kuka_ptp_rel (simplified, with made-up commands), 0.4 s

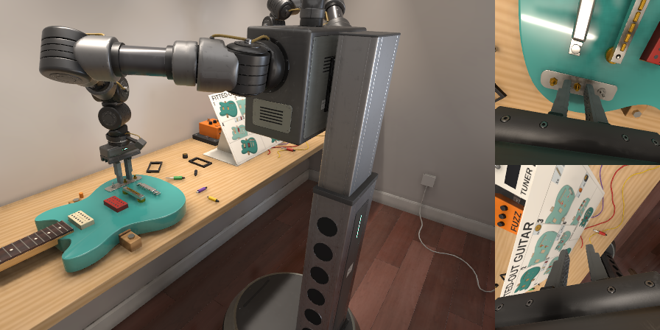R joints 138 52 -124 130 -76 25 -149, 400 -350 310, 0 0 -100, -74 -67 0, 28. L joints 97 45 -123 105 -62 -2 -30, 483 349 69, 0 0 -100, -3 100 0, 22. Torso joints 742. Base. Camera -387 849 560, 54 -72 -43, -79 -61 3

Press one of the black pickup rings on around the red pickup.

R: PTP_REL {A1 -0.60, A2 0.02, A3 -0.20, A4 -0.12, A5 0.26, A6 -0.61, A7 -0.10}
L: PTP_REL {A1 3.66, A2 -3.84, A3 3.64, A4 4.22, A5 -4.53, A6 2.73, A7 19.19}
L: GRIP(62.3)
SET_torso({t1 3.4})
